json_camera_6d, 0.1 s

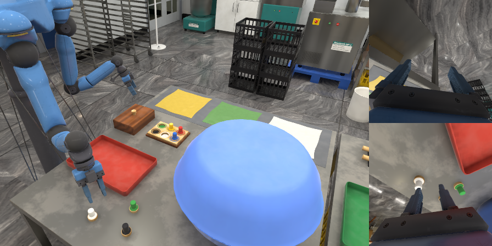R -326 269 935, 20 93 32, 80 -34 50, 42. L -346 -228 1724, 36 72 59, -16 -57 81, 94. Base. Camera 846, 1 -82 -58
{"right": {"position": [-0.326, 0.269, 0.935], "rotation": [-0.572, -0.161, 0.805, 0.797, -0.343, 0.498], "gripper": 0.042}, "left": {"position": [-0.346, -0.228, 1.724], "rotation": [-0.918, 0.386, 0.092, -0.160, -0.570, 0.806], "gripper": 0.094}, "base": [0.000, 0.000, 0.000]}

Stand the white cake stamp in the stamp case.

{"right": {"position": [-0.339, 0.287, 0.915], "rotation": [-0.566, -0.160, 0.808, 0.801, -0.337, 0.495], "gripper": 0.042}, "left": {"position": [-0.346, -0.228, 1.724], "rotation": [-0.918, 0.386, 0.091, -0.160, -0.571, 0.806], "gripper": 0.094}, "base": [0.000, 0.000, 0.000]}
